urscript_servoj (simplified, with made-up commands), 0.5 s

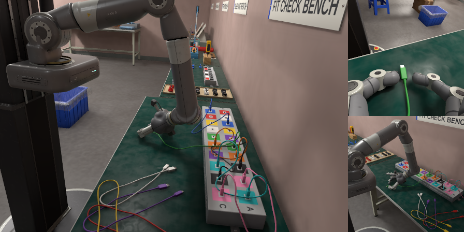R joints -14 67 -5 100 15 83 -120, 348 195 764, -73 40 -55, 38 91 16, 22, tips 0 -24 158, 30 125 157, 0 21 160, -30 125 157. Torso joints 786. Base. Camera 689 -799 1280, -20 90 -39, 97 24 6
servoj([-0.2515, 1.1629, -0.0945, 1.7537, 0.2686, 1.4403, -2.0881])
rq_move(218)
set_thumb([0.000, -0.024, 0.158])
set_index([0.030, 0.125, 0.157])
set_middle([0.000, 0.021, 0.160])
set_ring([-0.030, 0.125, 0.157])
set_torso([0.786])
set_base([0.000, 0.000, 0.0000])

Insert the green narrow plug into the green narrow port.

servoj([-0.2499, 1.1714, -0.0933, 1.7479, 0.2723, 1.4344, -2.0873])
rq_move(234)
set_thumb([0.000, -0.019, 0.157])
set_middle([0.000, 0.016, 0.160])
set_base([0.000, 0.000, 0.0002])
